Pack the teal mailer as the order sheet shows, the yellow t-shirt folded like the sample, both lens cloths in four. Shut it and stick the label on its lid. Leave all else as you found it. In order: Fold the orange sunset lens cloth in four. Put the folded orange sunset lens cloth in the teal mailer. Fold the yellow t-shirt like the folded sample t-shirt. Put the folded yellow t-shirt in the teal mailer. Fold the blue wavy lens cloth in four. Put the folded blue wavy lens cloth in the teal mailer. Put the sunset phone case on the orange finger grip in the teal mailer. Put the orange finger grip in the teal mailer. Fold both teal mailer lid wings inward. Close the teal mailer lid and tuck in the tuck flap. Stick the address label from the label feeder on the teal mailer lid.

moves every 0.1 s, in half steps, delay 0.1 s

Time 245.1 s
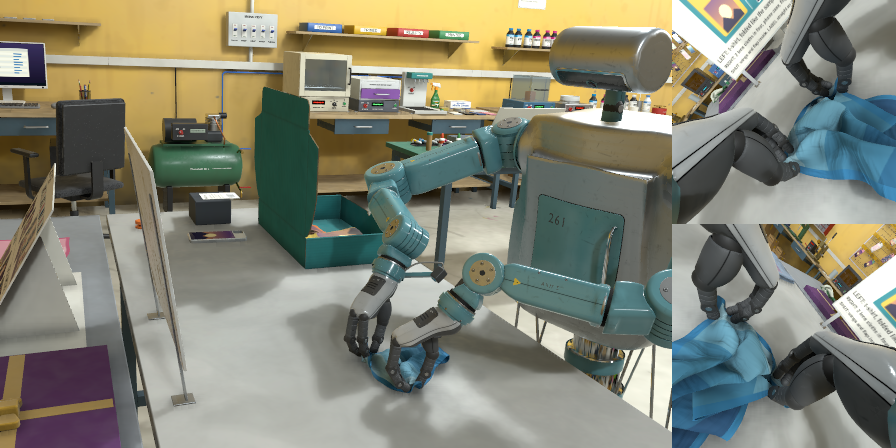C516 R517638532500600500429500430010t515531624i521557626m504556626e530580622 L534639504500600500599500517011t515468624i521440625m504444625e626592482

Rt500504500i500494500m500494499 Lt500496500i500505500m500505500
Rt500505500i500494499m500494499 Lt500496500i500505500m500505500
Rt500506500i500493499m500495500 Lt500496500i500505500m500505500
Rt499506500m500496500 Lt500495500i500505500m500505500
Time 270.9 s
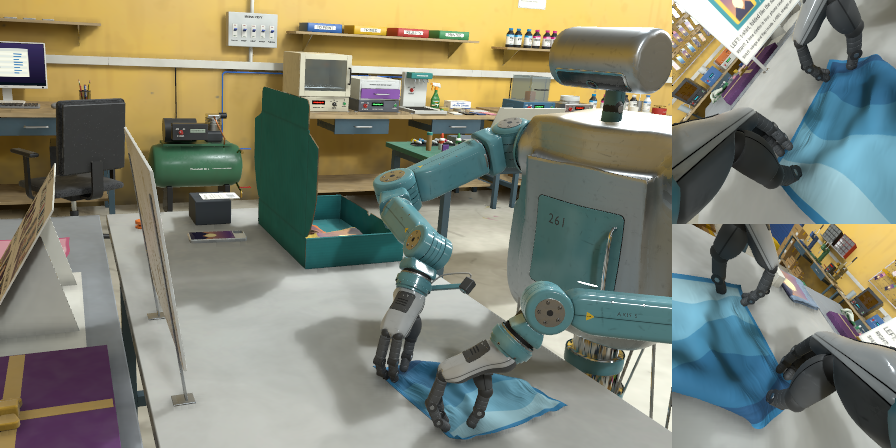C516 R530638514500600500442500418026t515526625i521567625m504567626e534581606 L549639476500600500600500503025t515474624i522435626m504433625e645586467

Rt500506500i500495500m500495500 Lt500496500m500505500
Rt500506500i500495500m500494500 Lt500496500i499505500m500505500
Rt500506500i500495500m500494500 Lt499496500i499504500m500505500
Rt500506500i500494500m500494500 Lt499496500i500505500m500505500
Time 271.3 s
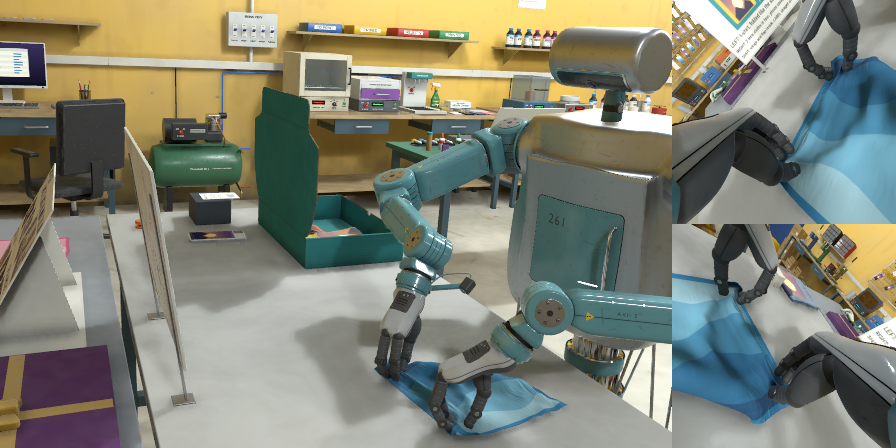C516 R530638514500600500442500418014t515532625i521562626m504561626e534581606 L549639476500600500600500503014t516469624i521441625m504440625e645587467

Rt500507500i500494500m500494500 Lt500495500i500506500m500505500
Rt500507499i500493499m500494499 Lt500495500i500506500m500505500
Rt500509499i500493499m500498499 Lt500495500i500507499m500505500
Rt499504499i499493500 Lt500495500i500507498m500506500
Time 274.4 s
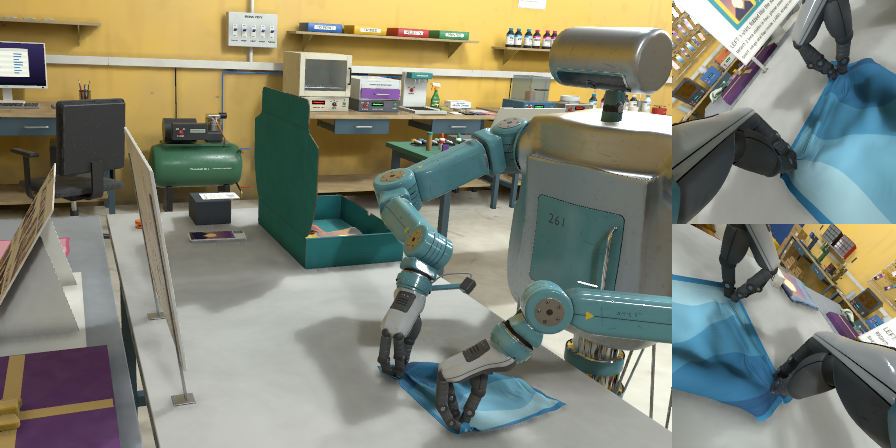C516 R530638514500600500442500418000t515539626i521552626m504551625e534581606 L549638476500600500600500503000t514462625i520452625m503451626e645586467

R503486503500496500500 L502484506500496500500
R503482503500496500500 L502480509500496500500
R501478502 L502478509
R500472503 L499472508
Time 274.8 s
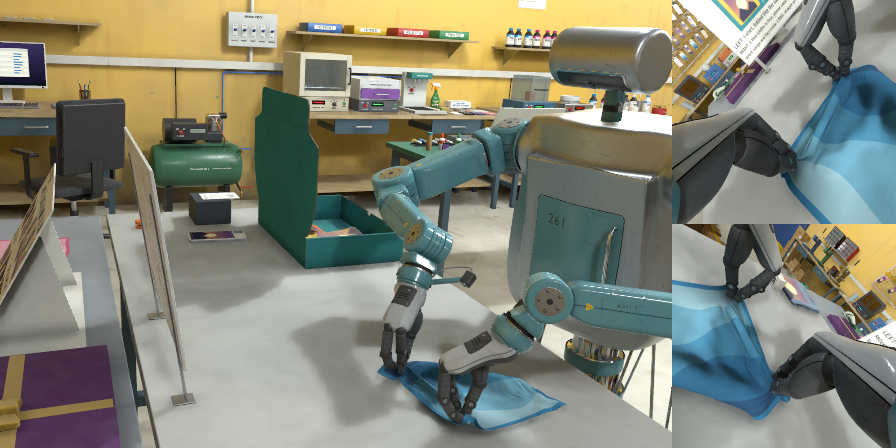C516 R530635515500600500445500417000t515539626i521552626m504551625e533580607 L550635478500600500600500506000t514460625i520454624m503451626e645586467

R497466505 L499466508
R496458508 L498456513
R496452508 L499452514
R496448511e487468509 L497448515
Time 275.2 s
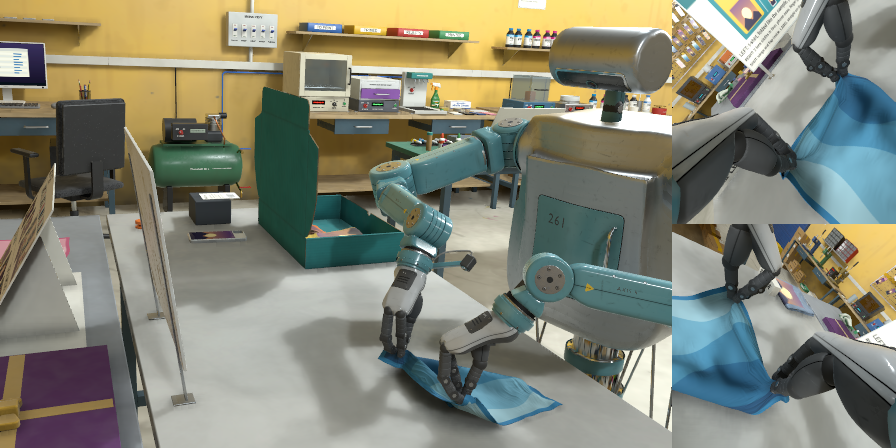C516 R530627516500600500445500417000t515539626i521552626m504551625e531577609 L550627480500600500600500506000t514460625i520453624m503451626e645584466

R495446512 L497446515
R490446513 L493446516
R488446513498500501500 L487446516500500503500
R482444516 L482444516
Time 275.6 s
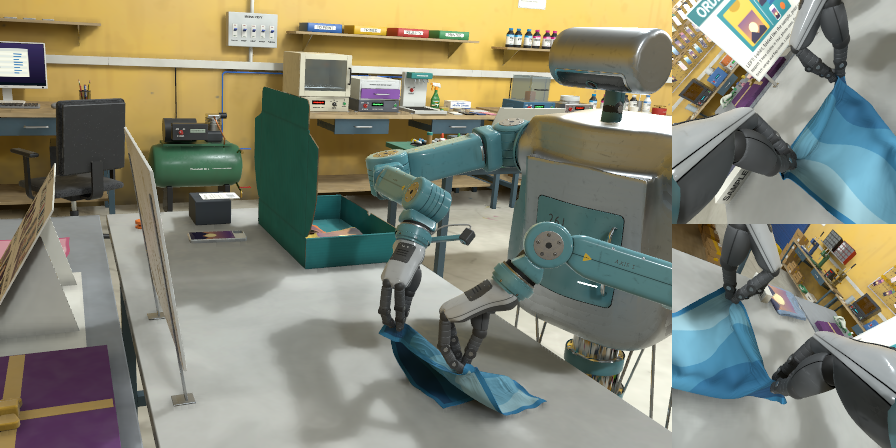C516 R528616518500600500445500417000t515539626i521552626m504551625e529571611 L549616483500600500600500506000t514460625i520453624m503451626e642580465

R477444517498500501500 L477444517500500503500
R473444515497500503500 L473444515500500503500
R473446515497500503500 L472446513500500506500e471472503
R472448513497500503500 L473448512
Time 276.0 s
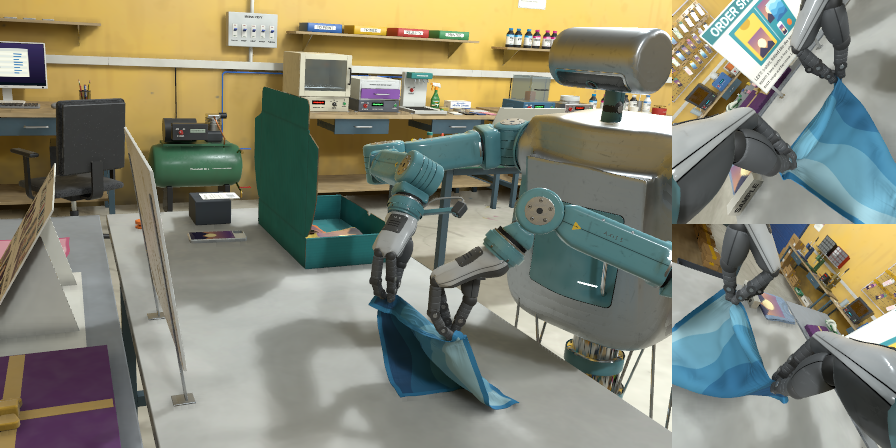C516 R524604522498600498445497417000t515539626i521552626m504551625e527565615 L544604486497600500600503506000t514460625i520453624m503451626e637575466

R473452512497500503500 L473452512500500506500
R474456509497500503500e495474515 L474456509
R474458506496500501500e496474511 L474456506500500503500
R473458505 L474458504500500503500
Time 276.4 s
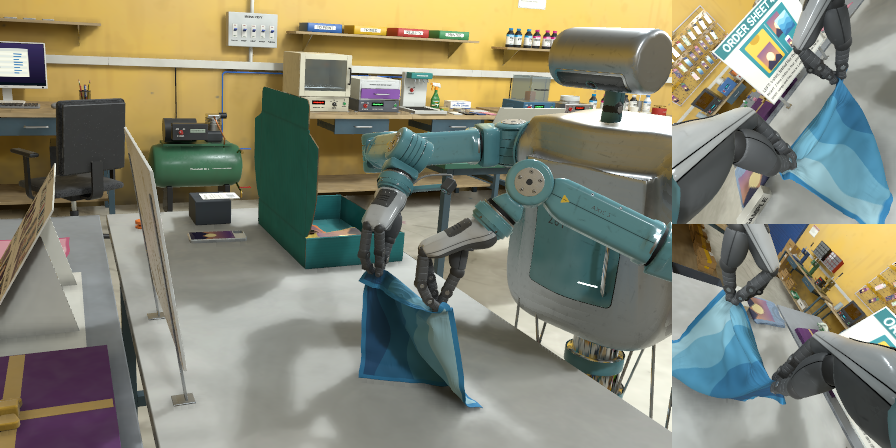C516 R518594524497600495445494417000t515539626i521552626m504551625e525560619 L538594488494600500600506506000t514460625i520453624m503451626e631570467

R473458505497500503500 L471458503500500506500
R471460503497500503500 L471460503
R471462503497500503500 L473462502500500503500
R473466502 L476466502500500503500
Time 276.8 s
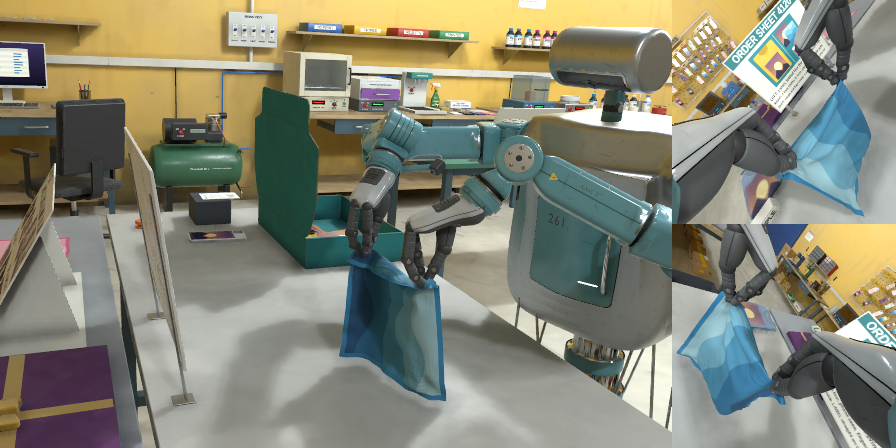C516 R512586525495600493445492417000t515539626i521552626m504551625e525556620 L532585489492600500599508506000t514460625i520453624m503451626e626565470

R477470501498500501500 L479472500498500504500
R483478499498500501500 L482476500
R487484500498500501500 L487484500
L493492501
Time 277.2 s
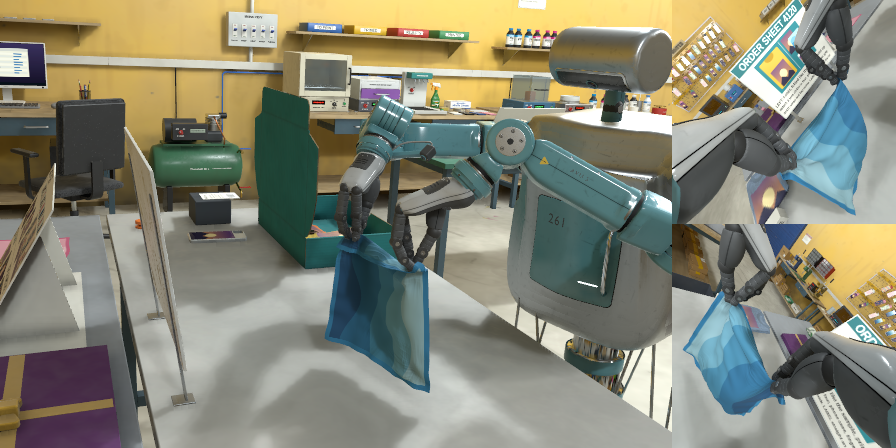C516 R508580525494600492445490417000t515539626i521552626m504551625e525554620 L528580489490599499599510506000t514460625i520453624m503451626e622562472

R498496501
hold
hold
hold
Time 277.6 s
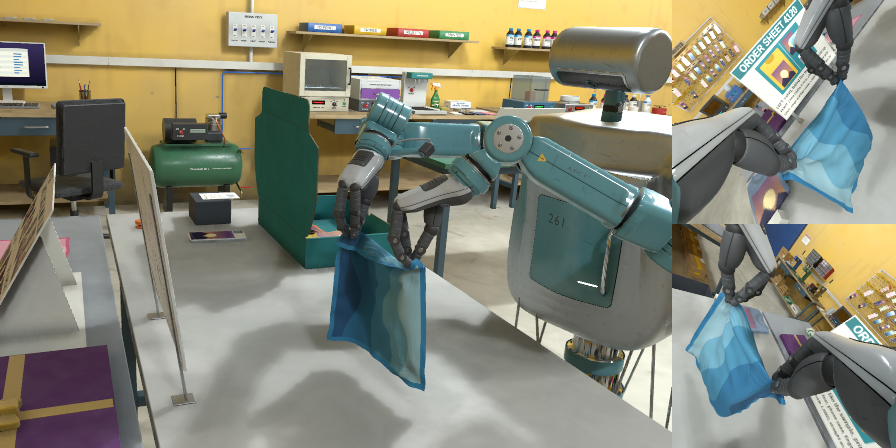C516 R507579525494599492445490417000t515539626i521552626m504551625e525553620 L527579490490599499599510506000t514460625i520453624m503451626e621561473

hold
hold
hold
hold
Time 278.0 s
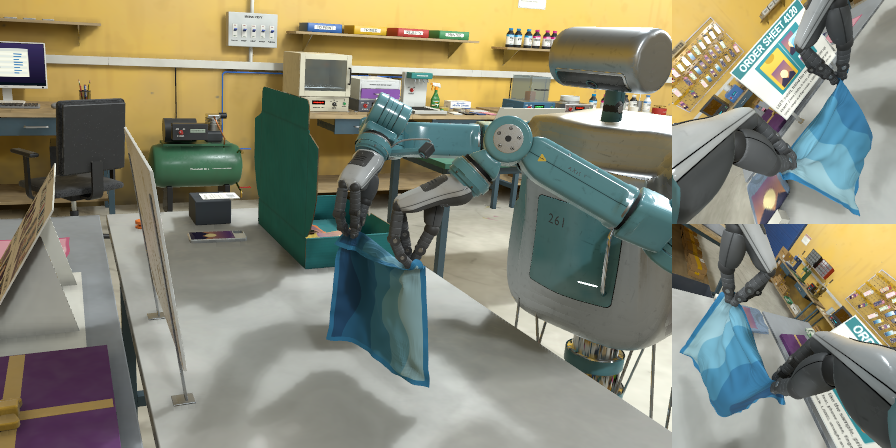C516 R507579525494599492445490417000t515539626i521552626m504551625e525553620 L527579490490599499599510506000t514460625i520453624m503451626e621561473

hold
hold
hold
hold
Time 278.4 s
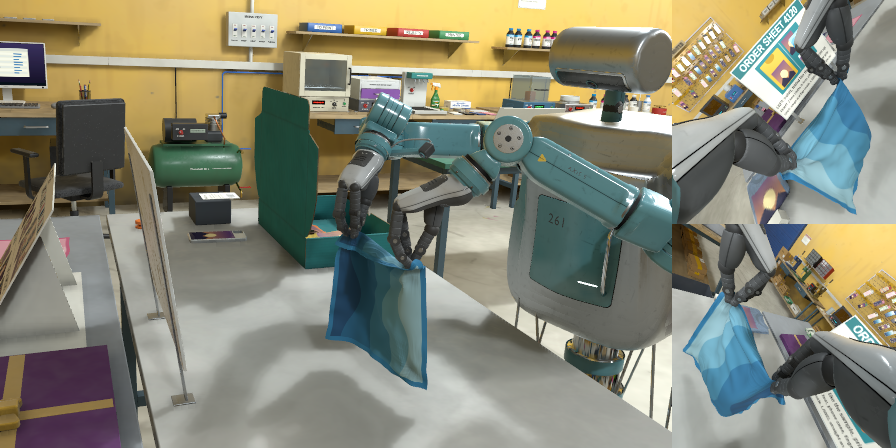C516 R507579525494599492445490417000t515539626i521552626m504551625e525553620 L527579490490599499599510506000t514460625i520453624m503451626e621561473

hold
hold
hold
hold
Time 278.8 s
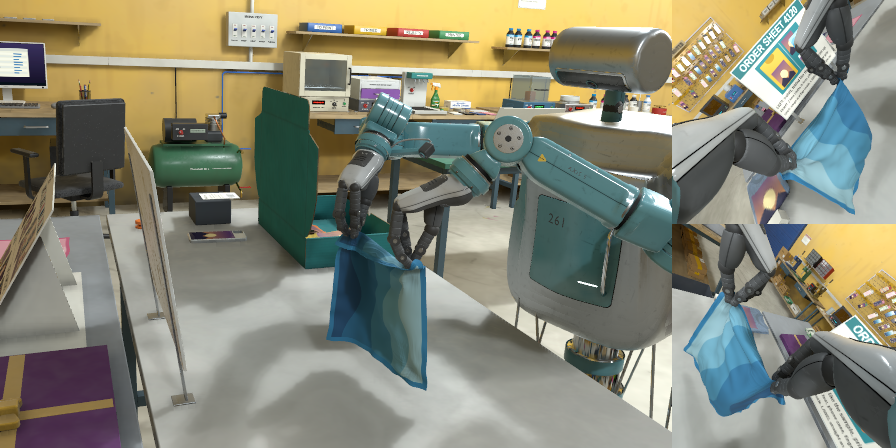C516 R507579525494599492445490417000t515539626i521552626m504551625e525553620 L527579489490599499599510506000t514460625i520453624m503451626e621561473

hold
hold
hold
hold
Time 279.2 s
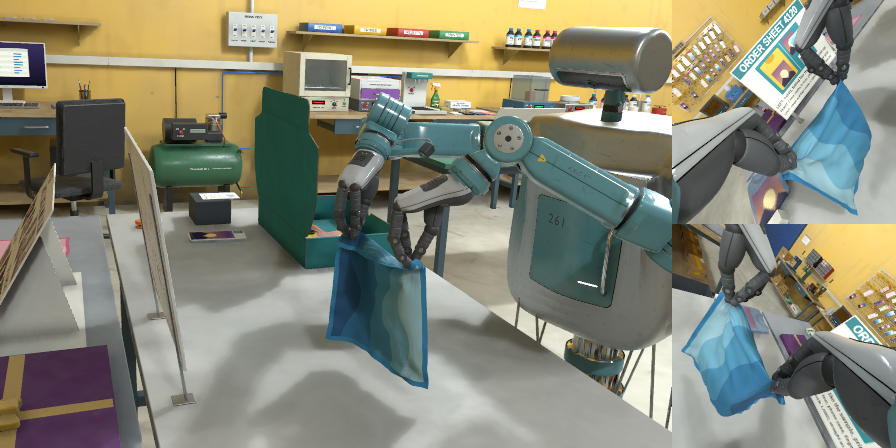C516 R507579525494599492445490417000t515539626i521552626m504551625e525553620 L527579489490599499599510506000t514460625i520453624m503451626e621561473

hold
hold
hold
hold
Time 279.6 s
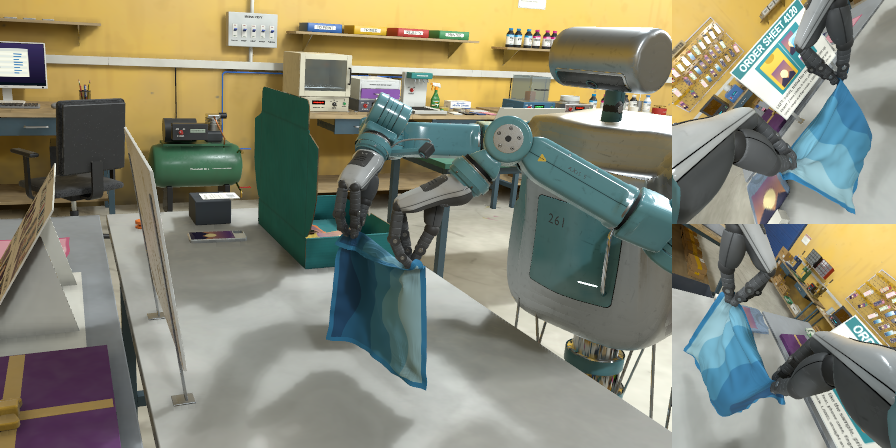C516 R507579525494599492445490417000t515539626i521552626m504551625e525553620 L527579490490599499599510506000t514460625i520453624m503451626e621561473

hold
hold
hold
hold
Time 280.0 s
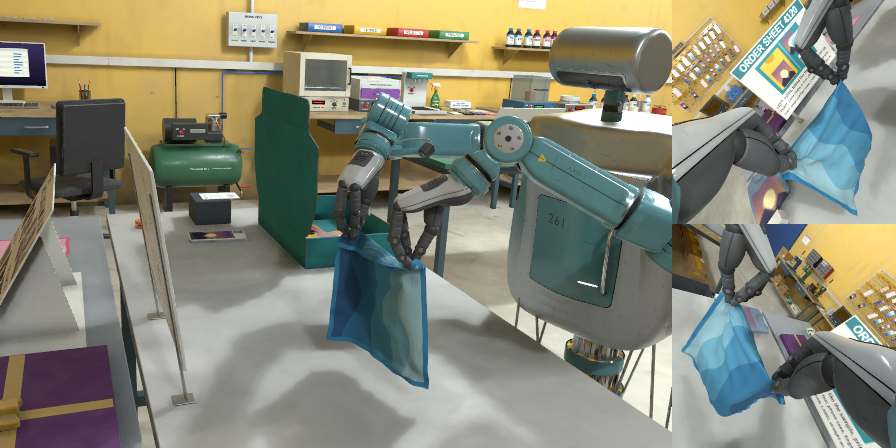C516 R507579525494599492445490417000t515539626i521552626m504551625e525553620 L527579490490599499599510506000t514460625i520453624m503451626e621561473

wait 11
R501508502 L503508503
R505518503 L505516503
R508526504 L508526504502500499500
R510530505502500499500 L510530505
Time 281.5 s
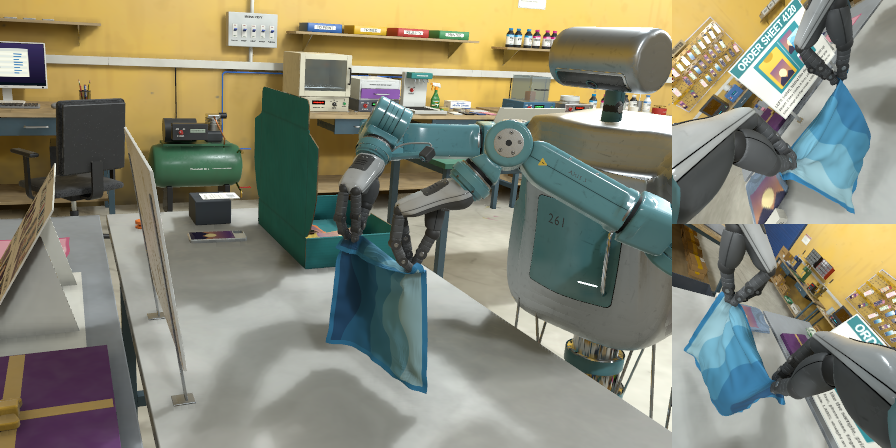C516 R508582526494599492445490417000t515539626i521552626m504551625e525554621 L528581490490599499599510506000t514460625i520453624m503451626e621562472

R511532507 L512532508500500497500
R512530508502500499500 L512530508
R516528510502500499500 L515528508
R516526510502500499500 L516526510500500497500
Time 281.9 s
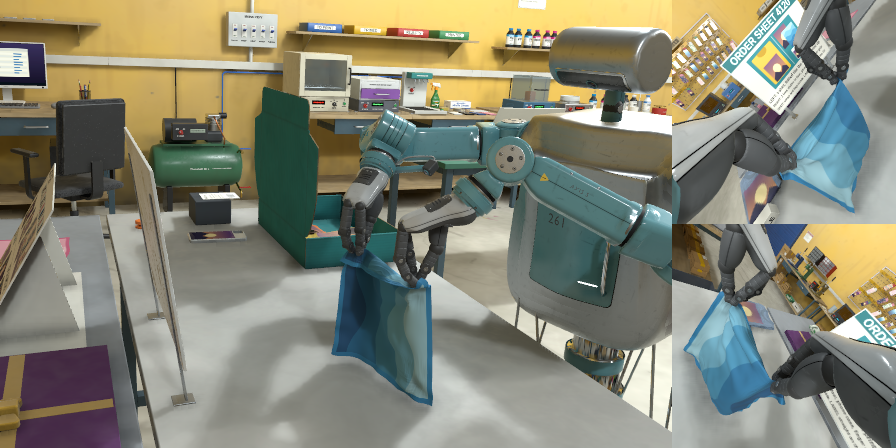C516 R510588527495600493445491417000t515539626i521552626m504551625e525557622 L530588491491600499599509506000t514460625i520453624m503451626e623566471

R520524512503500497500 L519526513
R522526513e499504511 L522524513500500497500
R524524513503500497500 L526524515500500497500
R526522515 L527524516502500496500
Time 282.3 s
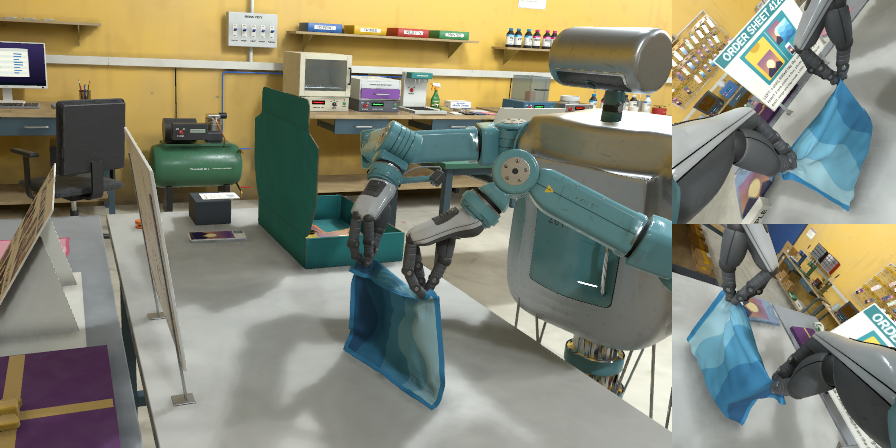C516 R515593530496600494445493417000t515539626i521552626m504551625e525560625 L535593494493600499600507506000t514460625i520453624m503451626e626569470

R527524516503500497500 L527524516502500496500
R527524516 L526524515e516506491
R527522516504500499500 L526522515500500497500
R527522516 L527520516499500496500
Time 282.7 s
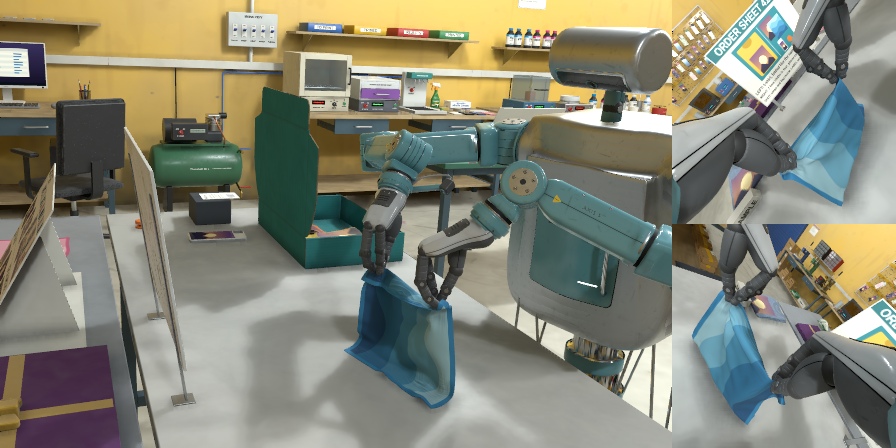C516 R521598533498600496445495417000t515539626i521552626m504551625e525562627 L541598497495600500600505506000t514460625i520453624m503451626e630572469

R526522515503500497500 L527520516
R526522515 L526522518502500496500
R526520515503500497500 L526522515
R527520516 L526522515500500497500
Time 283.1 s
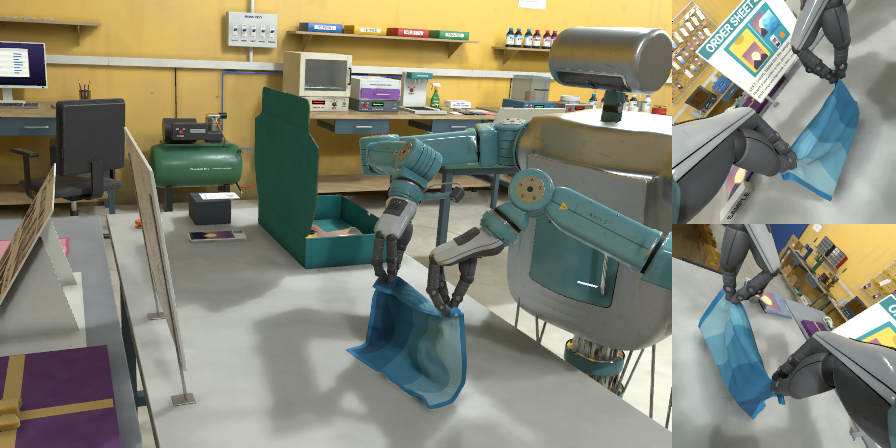C516 R526603536499600498445497417000t515539626i521552626m504551625e525564629 L546603501498600500600502506000t514460625i520453624m503451626e633574467

R527520516503500497500 L527520516500500497500
R529522515i499490496 L527520516502500496500
R529520515503500497500 L526520515
R526518515 L526520515500500497500
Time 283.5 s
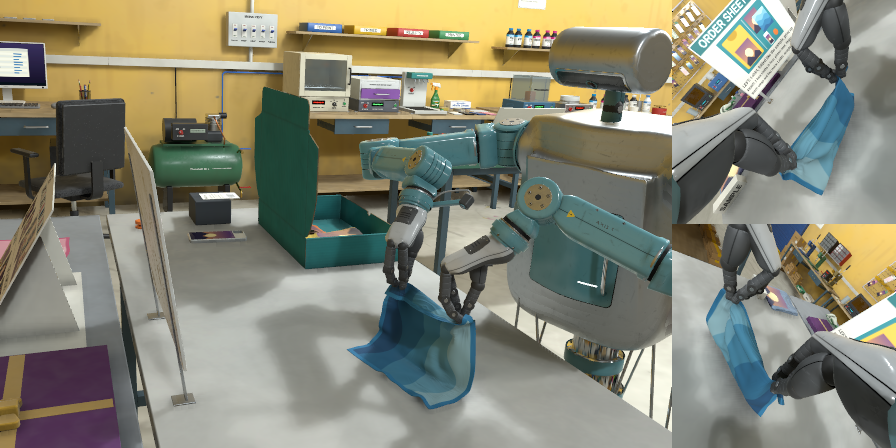C516 R532607539500600499445500417000t515539626i520552626m504551625e525566631 L552607504500600501600500506000t514460625i520453624m503451626e636577467

R523516515503500500500 L524516516499500496500
R523514515504500499500e500500503 L524514516
R524514513e500500503 L524514516500500497500
R526512515503500497500 L524514513500500497500
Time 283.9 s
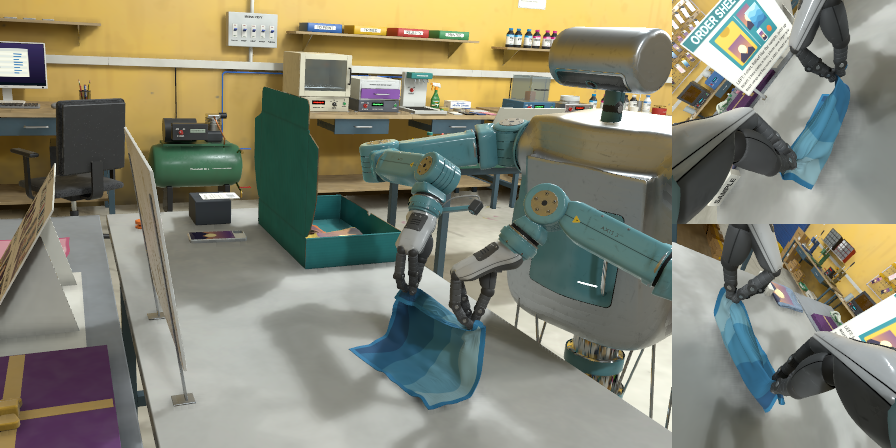C516 R537610542501600502445502417000t515539625i520552626m504551625e526568631 L557610507502600500600498506000t514460625i520453624m503451626e638579466

R526512515503500497500 L524512513500500494500
R523512515 L524512516
R524512513503500497500 L524512516500500497500
R524512513 L523510515500500497500
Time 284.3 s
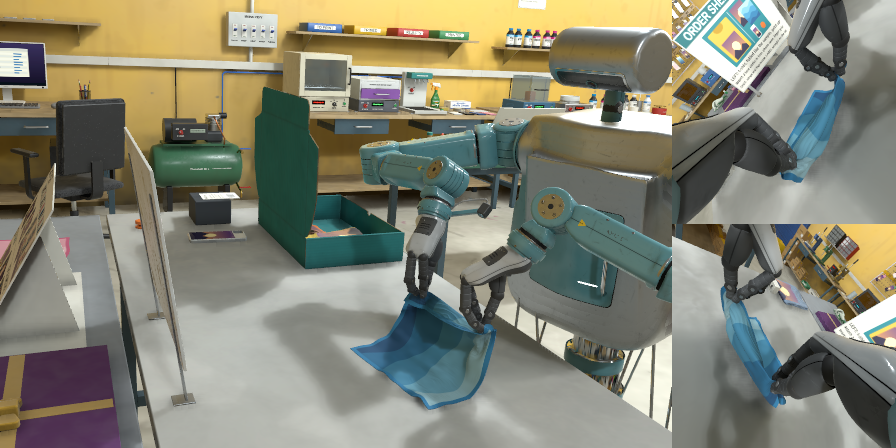C516 R543613545502600503445504417000t515539625i520552626m504551625e526569632 L563613510504600500600496507000t514460625i520453624m503451626e640580466

R523510512503498497500 L520508512502500496500
R518508511 L518508511
R513506510503500500500 L515508508500500497500
R511504507 L511506507
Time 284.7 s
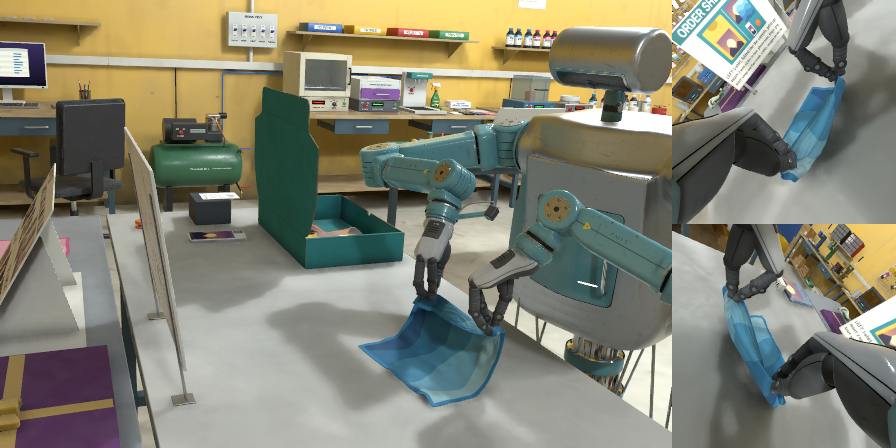C516 R547615548504600505445506416000t515539625i520552626m504551625e526570632 L567615513506600501600494506000t514460625i520453624m503451626e642582466

R507502502502500499500
hold
hold
hold
hold
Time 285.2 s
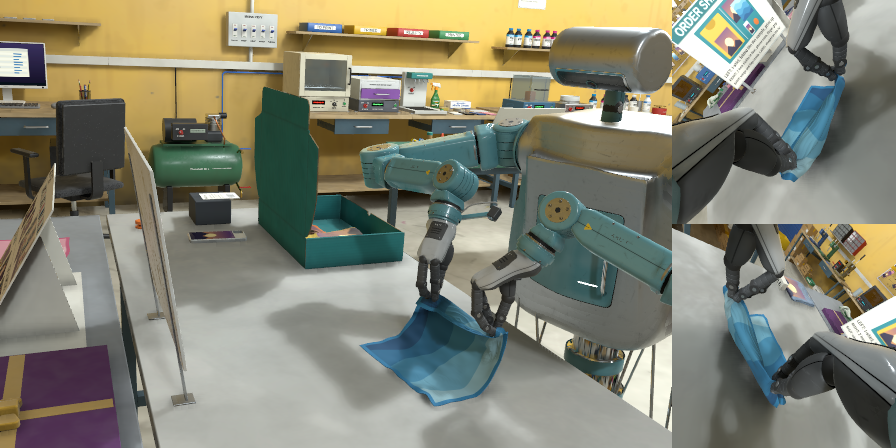C516 R548615548504600506445507417000t515539625i520552626m504551625e526571632 L568615513507600501600493507000t514460625i520453624m503451626e642582466

R493502498498502501500 L493500495500502503500
R486504493495504504500 L487502490500502506500
R481506490493504504500 L477506485499500508500
R478506490491504505500 L473506484498500510500
R475508489490506506500 L471508485499502511500
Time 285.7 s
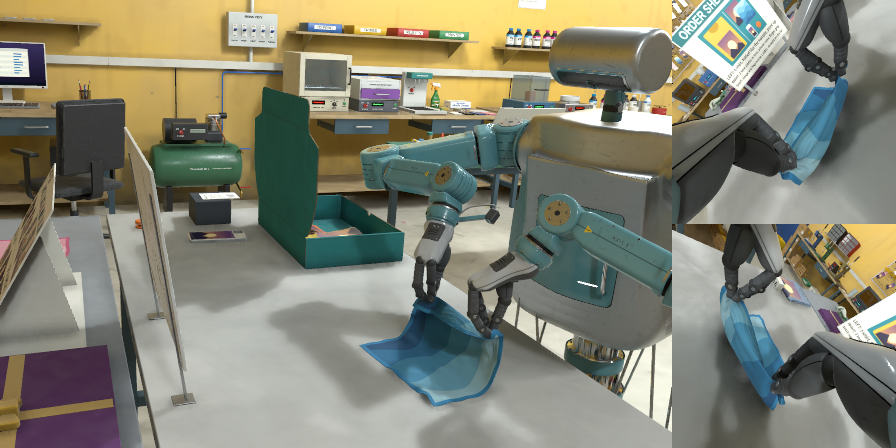C516 R546616547502600503443504418000t515539625i520552626m504551625e527571632 L565616511504600500600496506000t514460625i520453624m503451626e643582466

R475508489491504508500 L471508485499502511500
R477510488491502508500 L474510485499500511500
R477510491491500508500 L476510487499500511500
R477512491490500506500e502504514 L478512487499500511500
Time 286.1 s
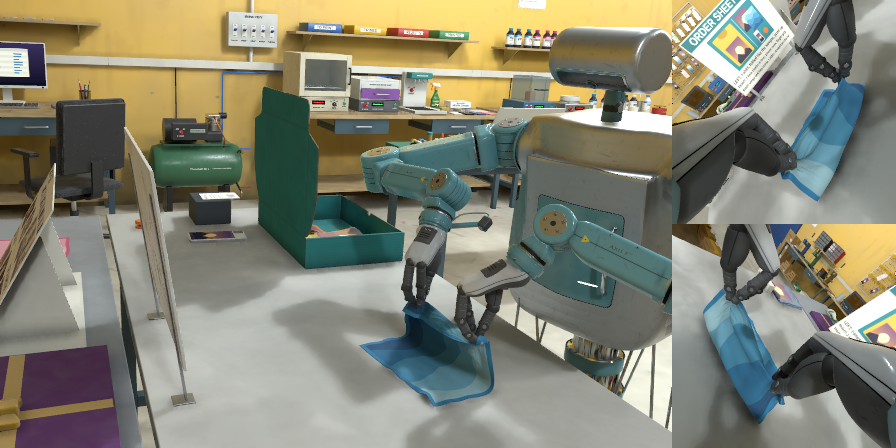C516 R541618545497600496441495419000t515539626i520552626m504551625e527573634 L559618508496600500600504505000t514460625i520453624m503451626e643584467

R477512491490500506500 L478512487500500513500
R475514489490500506500 L478514490499500514500
R477514491490500506500 L477514488498500513500e507508502
R477514491490500506500t502519494 L478516490499500511500e504508502
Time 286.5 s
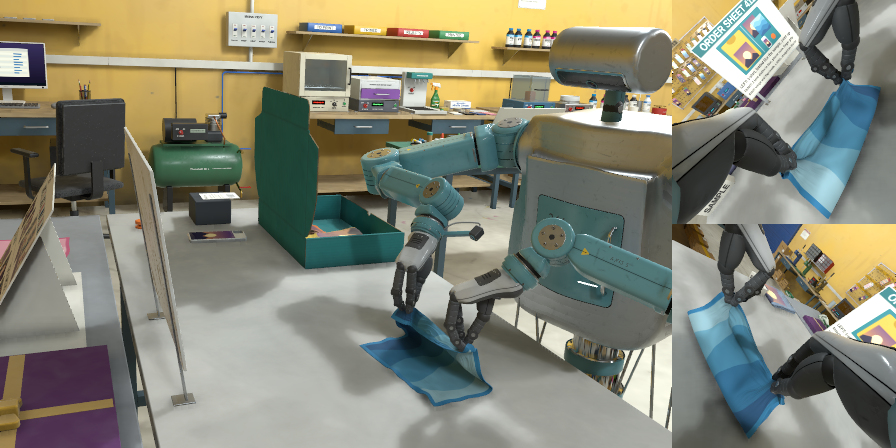C516 R535620543492599489442487420000t515539626i520552626m504551625e528575637 L554620506487599500599513505000t514460625i520453624m503451626e645587467

R478514490491500508500 L480514488500500513500e507510502
R478516490489500509500 L481516487499500514500
R478514490488500508500i500489496 L480514486499500514500
R477514491488500508500 L478514487499500514500
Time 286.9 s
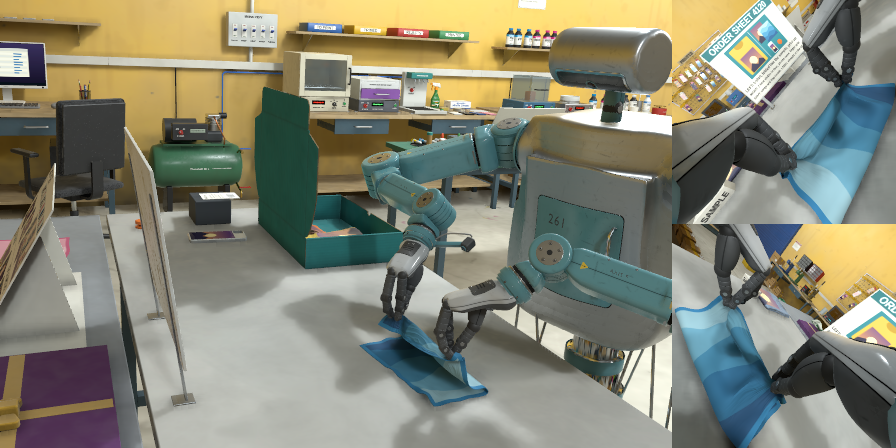C516 R530623540487598482443478421000t515539626i520552626m504551625e529578639 L549623503478598499597522505000t514460625i520453624m503451626e646589468

R475514489488500508500 L477512488499500514500
R478514490488500508500 L480514488499500514500
R481514490491500508500 L482514489499500511500
R486514493492500506500 L488514492499500511500
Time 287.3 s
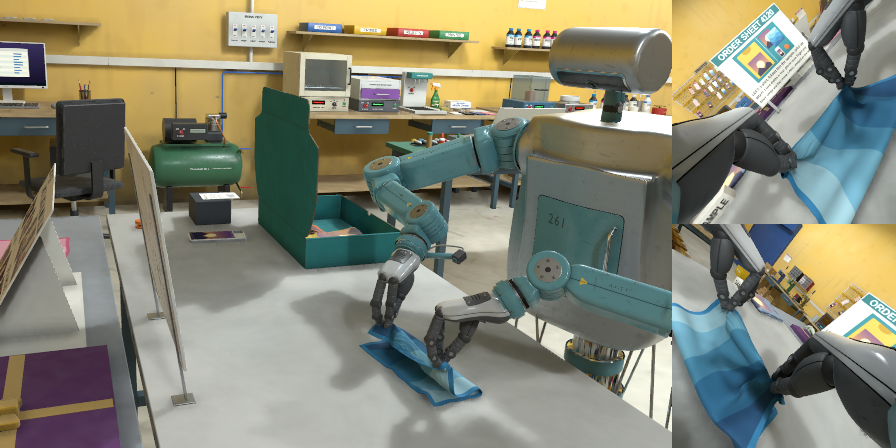C516 R525626538482595474444468423000t515539626i521552626m504551625e530581641 L544626501468595499595532505000t514460625i520453624m503451626e648592469

R492516496492500506500 L490514495499500508500
R497516500493500504500 L499516498498498507500
R501516502494500502500 L503518500500498506500
R505518503497502503500 L507520502501500504500
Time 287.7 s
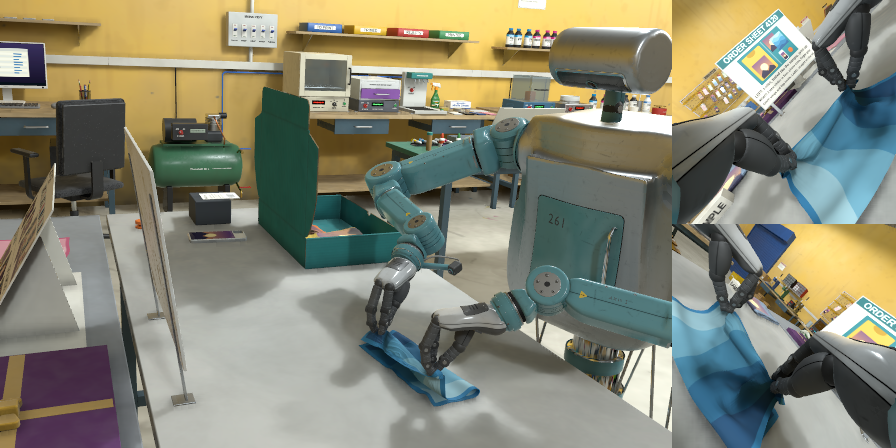C516 R523629537478593470446462425000t515539626i521552626m504551625e532584642 L542629500463593498593537504000t514460625i520453624m503452626e649595471

R507518505 L507518502500500503500
R507516505498500501500e503504503 L507516502500500503500
R505512503 L505512503500500503500
R504506502498500501500
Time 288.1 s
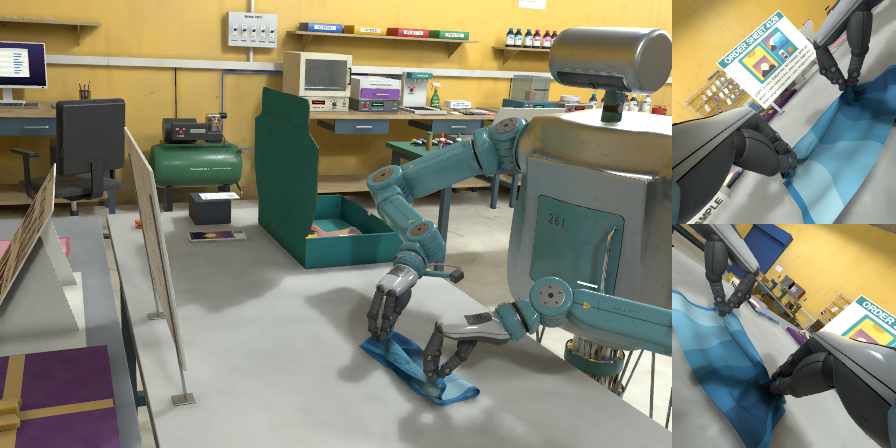C516 R524633538476592468446460426000t515539626i521552626m504551625e533587642 L543633500460592498591540505000t514460625i520453624m503452626e651598472

hold
R500500500 L500500500
hold
hold
hold
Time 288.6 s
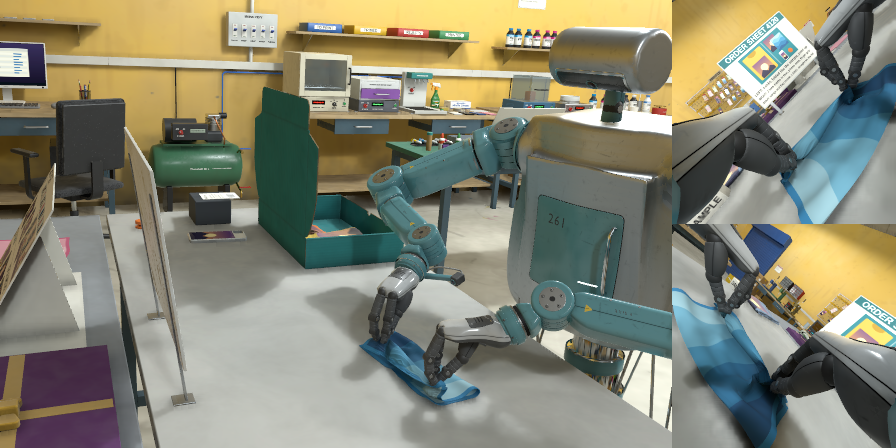C516 R525634538476591467446459426000t515539626i521552626m504551625e533587643 L544634500459591498591541505000t514460625i520453624m503452626e652599473

R501502504502500499500i499490496 L501502502500500497500
R504506507503500497500t501510496i499497498m500501499 L505504503t502491497i501501500m501499499
R504506507505500496500t500496498i500509499m500511500 L507506505499500496500t501505499i501488501m501487500
R504506507t500486499i500512500m500513500 L507506502500500494500t501515500i501481502m501481500
R502502506502500499500t500483499i500518500m500515501 L504502502t501517500i501480500m500483500
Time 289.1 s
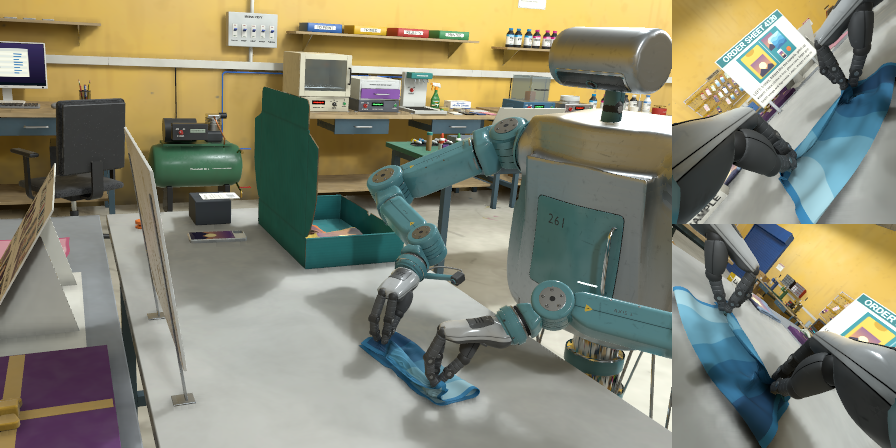C516 R525635539477592469446461425000t515539625i521553626m504554625e533587643 L545635501461592498592539505000t514460625i521450625m504448625e652599473

Rt500487500i500514500m500510501 Lt500512500i500486500m500489500
Ri500507499m500506500
Rt500499500
hold
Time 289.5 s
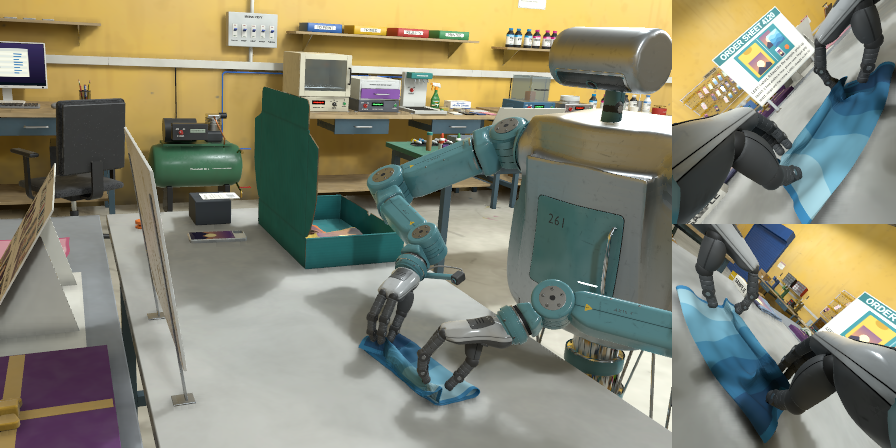C516 R526635540478593469445462425031t515524624i521570626m504569626e533587644 L545635501463593498593537505030t515476624i521431626m504430625e652598472

L503498500
hold
R501500502 L500500500
hold
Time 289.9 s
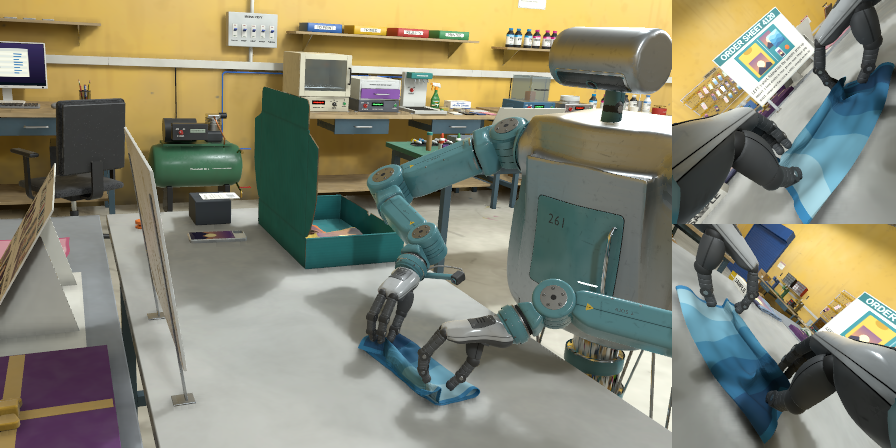C516 R526635540478593469445462425031t515524624i521570625m504570625e533587644 L546635501463593498593537505031t515476624i521430626m504430625e652598472

R500500500
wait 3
R500498500
hold
hold
